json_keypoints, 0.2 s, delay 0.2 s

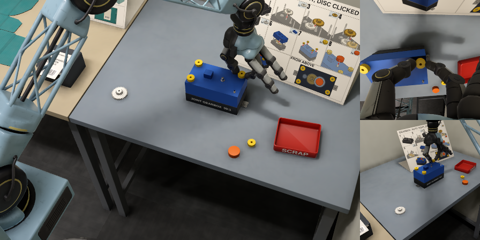R 749 -382 118, 0 0 -100, -17 -99 0, 19, tips 0 -21 176, 30 126 156, 0 22 177, -30 126 155. Base. Camera -259 -683 1291, 53 28 -80, 39 -92 -6
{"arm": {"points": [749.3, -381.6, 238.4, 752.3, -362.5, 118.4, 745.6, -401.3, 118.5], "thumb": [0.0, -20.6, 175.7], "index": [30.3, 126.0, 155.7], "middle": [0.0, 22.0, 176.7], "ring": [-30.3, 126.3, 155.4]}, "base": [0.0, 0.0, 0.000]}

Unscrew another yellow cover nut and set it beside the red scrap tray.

{"arm": {"points": [748.8, -384.3, 238.7, 742.2, -374.0, 118.7, 756.1, -394.0, 118.7], "thumb": [0.0, -10.1, 171.8], "index": [30.3, 126.0, 155.6], "middle": [0.0, 14.7, 173.8], "ring": [-30.3, 126.3, 155.3]}, "base": [0.1, 0.0, 0.000]}
